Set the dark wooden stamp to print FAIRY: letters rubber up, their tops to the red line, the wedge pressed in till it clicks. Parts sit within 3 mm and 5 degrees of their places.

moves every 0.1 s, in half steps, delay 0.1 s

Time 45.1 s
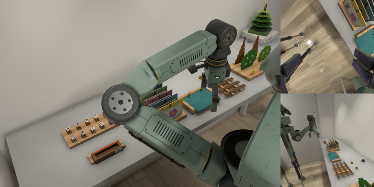C537 R551642423498600502506498600120e478605375

hold
B500498500
B501494500
B503488500
B505482500
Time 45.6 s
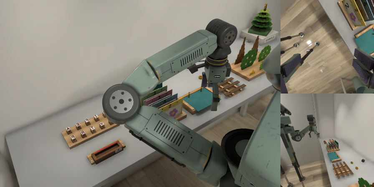C537 R551642424498600502506498600120e479605375

B506476500
B507471500
B509466500
B509463500
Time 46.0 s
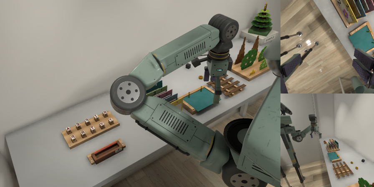C537 R556642434498600502506498600120e483605385

B510461500
B510459500
B510458500
B510458499
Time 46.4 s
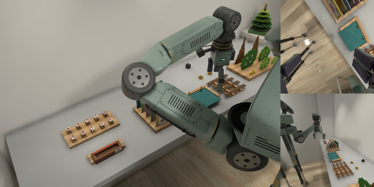C537 R563642451499600502506498600120e489605400

B510460499
B510462500
B509465500
B508468500
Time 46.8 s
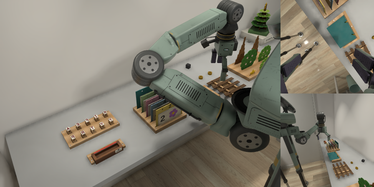C537 R570642467498600502506499600120e497605417

B507473500
B506478500
B504483500
B502489500
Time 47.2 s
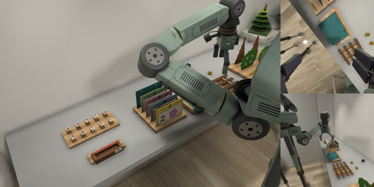C537 R574642478498600502506499600120e502605429

hold
hold
hold
hold
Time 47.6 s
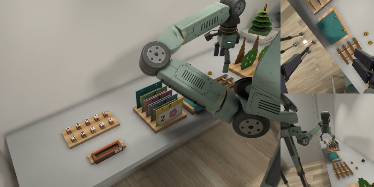C537 R575642479498600502506498600120e503605431

hold
R497500503
R476504516501496503500
R438512537505486506500
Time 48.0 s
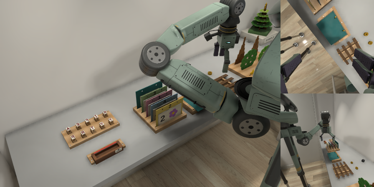C537 R575642480498600502506498600120e503605431

R388522557507478513500e483502453
R331532564507470519500e481502435
R276540553504464526500e477504419
R230546520500460534500e478508409
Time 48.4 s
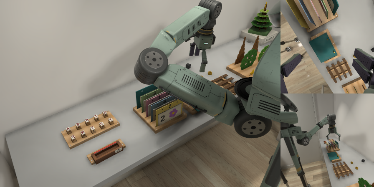C537 R546648492487599504488495599120e499606422

R205546472494458540500
R200544420487458542500
R229536381479464540500
R276526365477470533500e501506418
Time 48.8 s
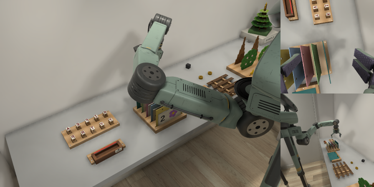C537 R485658482463592489460495592120e496608402

R333518372479476527500e502508434
R396510404484484518500e504504455
R447504448490492512500
R482500484
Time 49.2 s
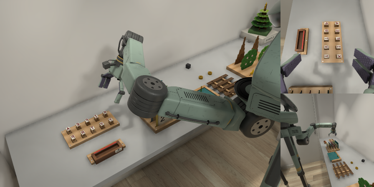C537 R454661459453583470447501585120e496609388

hold
hold
R502518501500500500460
R502536501500500500460
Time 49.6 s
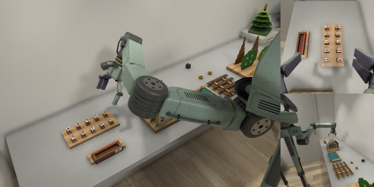C537 R453661458452582469446500584120e496609388

R502546501500500500460
R502544501502500501460
R502544501502500501460
R502544501500498500460
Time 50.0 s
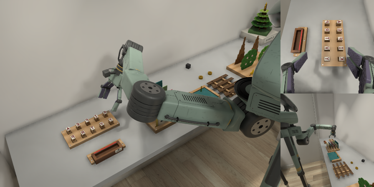C537 R453671458452582470446500584093e495613388

R502544501500500500460
R502544501500500500460
R502544501500500500466
R502540501
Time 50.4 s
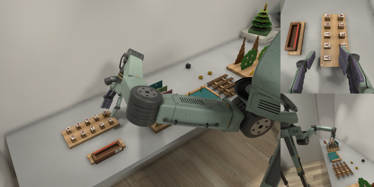C537 R453680458452582469446500584056e493617388

R500526500
hold
hold
hold
R500512500
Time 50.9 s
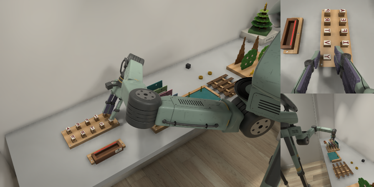C537 R453685458452582469446500584036e492620388

R500526500500500500497
R500526500
R500518500500500500492
R500510500
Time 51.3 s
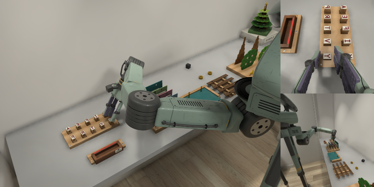C537 R453689458452582469446500584033e492622389

R500506500
hold
hold
R500500500500500500488
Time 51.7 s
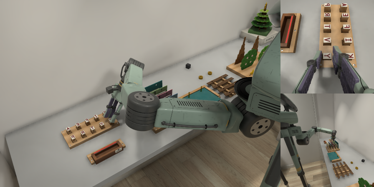C537 R453690458452582469446500584028e491623389

hold
hold
hold
hold
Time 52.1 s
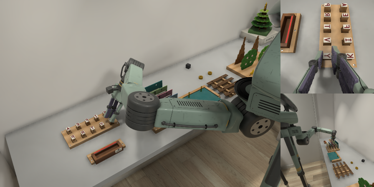C537 R453690458452582469446500584022e491623389

R500500500500500500494
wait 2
R500482500
R501464498
R499450489
